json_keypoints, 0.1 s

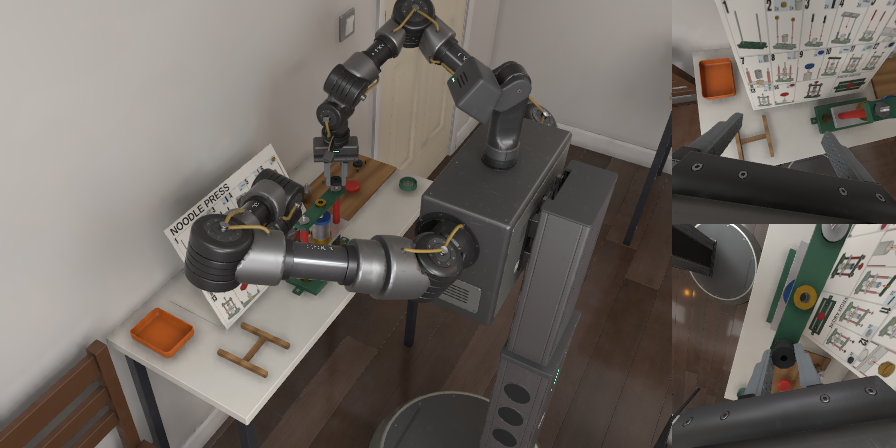R 490 -98 246, 0 0 -100, 83 56 0, 29. L 485 233 252, 45 -19 -87, -38 -92 0, 110. Base. Camera -260 1092 1322, 40 -64 -66, -85 -53 -1
{"right": {"points": [489.3, -98.0, 366.4, 469.6, -111.7, 246.3, 509.9, -84.4, 246.5]}, "left": {"points": [431.8, 256.0, 357.1, 460.5, 173.6, 252.3, 510.4, 293.3, 252.1]}, "base": [0.0, 0.0, 0.000]}

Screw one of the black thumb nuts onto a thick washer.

{"right": {"points": [489.3, -97.7, 362.5, 474.0, -108.4, 242.4, 505.6, -87.1, 242.6]}, "left": {"points": [432.0, 256.1, 357.2, 460.6, 173.8, 252.2, 510.5, 293.5, 252.1]}}
